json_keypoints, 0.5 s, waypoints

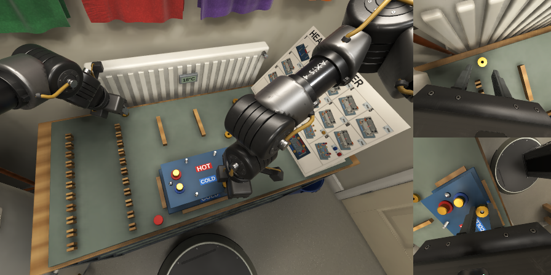R 367 -89 104, 0 0 -100, -97 24 0, 26. L 712 166 85, 35 -20 -92, -51 -86 0, 46. Base. Camera 268 73 638, 42 -25 -87, -32 -94 12
{"right": {"points": [367.6, -89.6, 224.4, 389.9, -95.0, 104.4, 345.1, -84.0, 104.5]}, "left": {"points": [670.0, 190.3, 195.1, 695.0, 137.5, 85.3, 728.3, 194.0, 85.3]}, "base": [0.0, 0.0, 0.000]}

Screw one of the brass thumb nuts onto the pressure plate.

{"right": {"points": [367.5, -90.5, 222.2, 369.3, -100.2, 102.2, 365.7, -80.3, 102.2]}, "left": {"points": [670.4, 190.0, 194.9, 695.3, 137.2, 85.0, 728.6, 193.7, 85.0]}, "base": [0.1, 0.0, 0.000]}
